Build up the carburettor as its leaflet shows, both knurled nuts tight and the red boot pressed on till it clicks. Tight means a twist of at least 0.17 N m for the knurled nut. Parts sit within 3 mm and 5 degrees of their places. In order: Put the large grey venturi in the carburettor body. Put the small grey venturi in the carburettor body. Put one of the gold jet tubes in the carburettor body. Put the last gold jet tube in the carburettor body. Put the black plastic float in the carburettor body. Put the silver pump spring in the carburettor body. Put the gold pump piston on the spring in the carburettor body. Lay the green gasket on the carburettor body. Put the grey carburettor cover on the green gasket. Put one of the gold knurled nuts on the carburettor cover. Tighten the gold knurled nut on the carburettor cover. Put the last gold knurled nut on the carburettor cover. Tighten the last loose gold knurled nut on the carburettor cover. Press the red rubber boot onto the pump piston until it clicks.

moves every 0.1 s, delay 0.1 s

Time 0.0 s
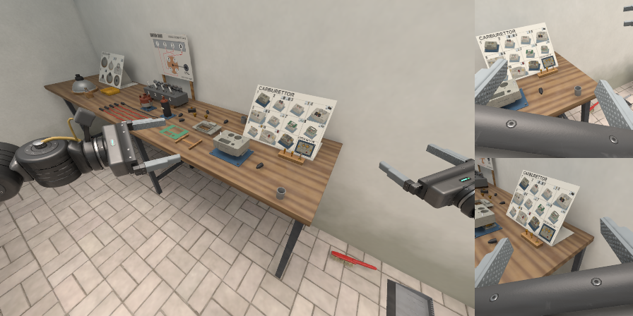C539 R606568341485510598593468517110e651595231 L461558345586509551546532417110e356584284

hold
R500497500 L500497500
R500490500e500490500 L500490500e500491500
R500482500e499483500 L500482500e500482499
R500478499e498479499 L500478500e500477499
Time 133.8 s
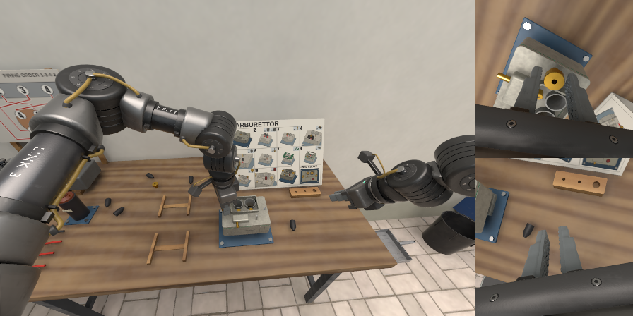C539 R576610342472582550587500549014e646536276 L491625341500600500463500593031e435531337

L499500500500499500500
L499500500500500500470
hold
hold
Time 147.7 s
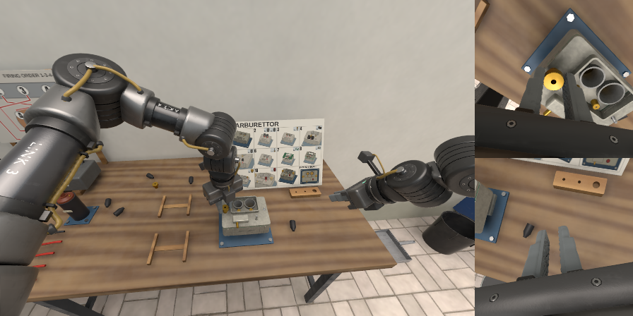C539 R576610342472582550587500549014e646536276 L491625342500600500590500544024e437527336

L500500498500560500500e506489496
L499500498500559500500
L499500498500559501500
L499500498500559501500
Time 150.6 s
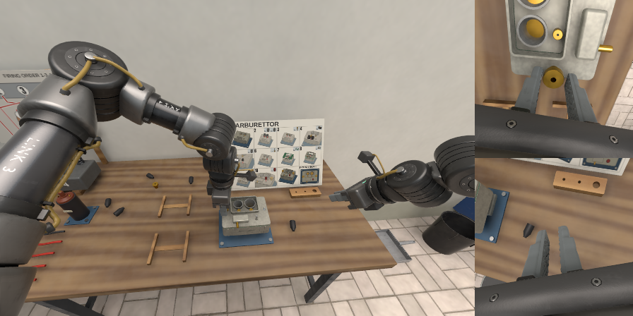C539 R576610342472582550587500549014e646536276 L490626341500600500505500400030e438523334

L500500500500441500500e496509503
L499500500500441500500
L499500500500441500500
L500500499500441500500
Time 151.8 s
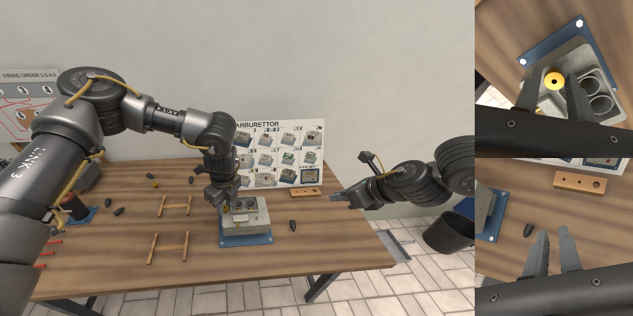C539 R576610342472582550587500549014e646536276 L491625342500600500559500581030e435532337

L499500500499441500500e501497499
L500500501500441500500
L500500500500454500500
L500500499500475500500
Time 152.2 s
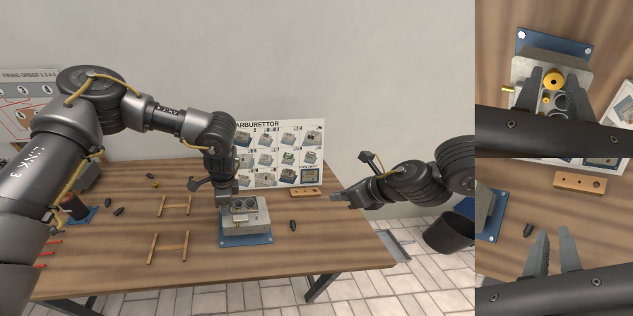C539 R576610342472582550587500549014e646536276 L491625342500600500481500598030e435532337

hold
L500500500500499500500
L500500500500500500470
hold
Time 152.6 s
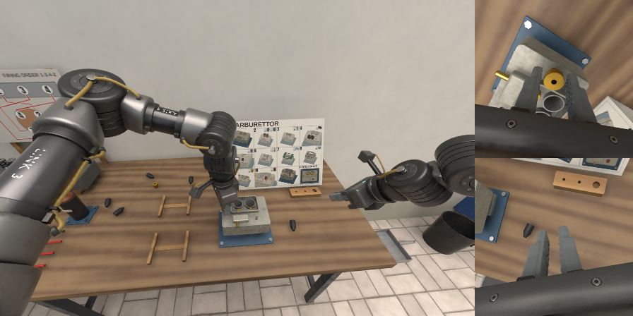C539 R576610342472582550587500549014e646536276 L491625341500600500460500592030e434533337

hold
hold
L500500499500513500500
L500500499500534500500e503490498
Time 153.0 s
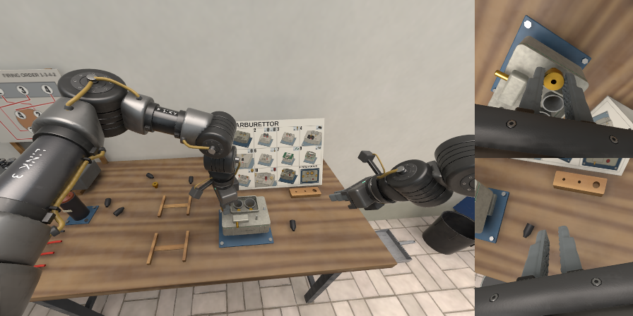C539 R576610342472582550587500549014e646536276 L491625342500600500460500592024e434533337

L500500499500551500500
L500500499500558500500
L500500499500559500500
L500500499500559500500
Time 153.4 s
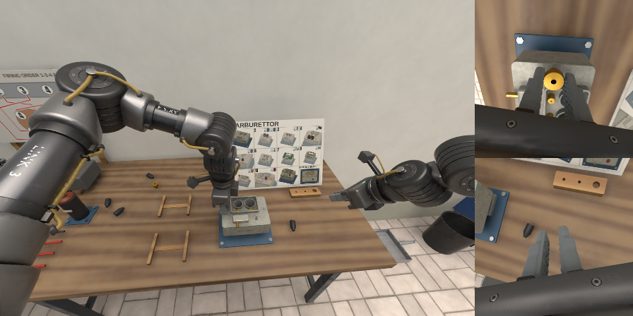C539 R576610342472582550587500549014e646536276 L490626342500600500519500598024e435530336

L500500499500560500500e505489497
L500500499500559500500
L500500498500560500500
L500500498500559500500e506488496
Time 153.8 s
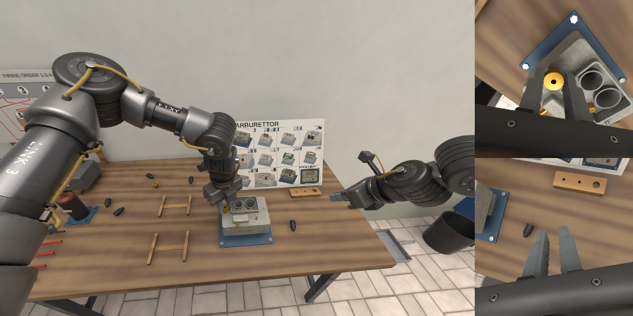C539 R576610342472582550587500549014e646536276 L491626342500600500585500553024e437526335

L499500498500559500500
L499500498500559500500
L499500498500559500500
L499500498500559501500
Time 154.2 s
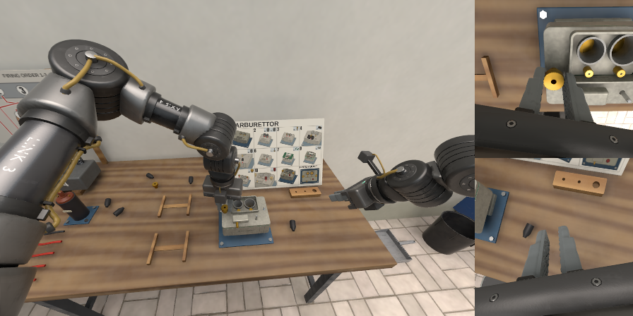C539 R576610342472582550587500549014e646536276 L491626342500600500597500474024e439522334

L499500498500559501500e508489496
L499500498500560500500
L499500498500559500500e501498499
L498500499500559501500
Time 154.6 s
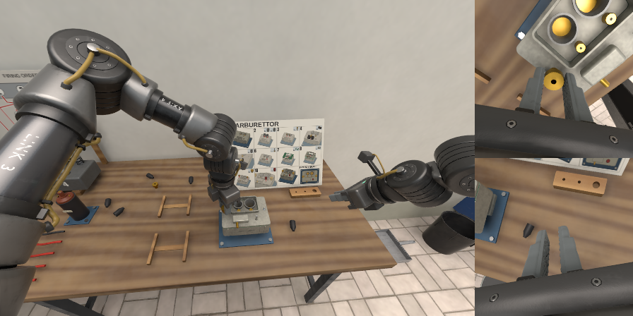C539 R576610342472582550587500549014e646536276 L491626342500600500547500411024e441518333

L498500499500559501500e501500500
L498500499500560501500e499502501
L498500499500559501500
L498500499500559500500
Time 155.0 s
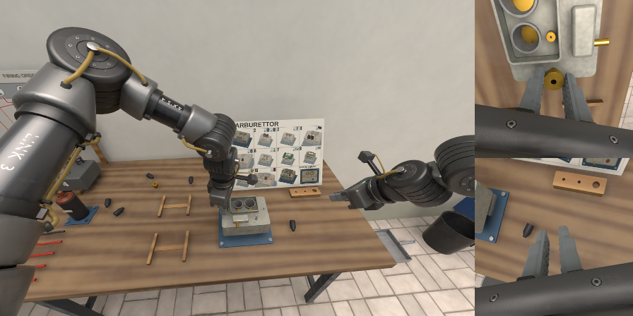C539 R576610342472582550587500549014e646536276 L491626342500600500467500406024e441519333

L498500499500547500500e499502501
L498499500500526501500
hold
hold
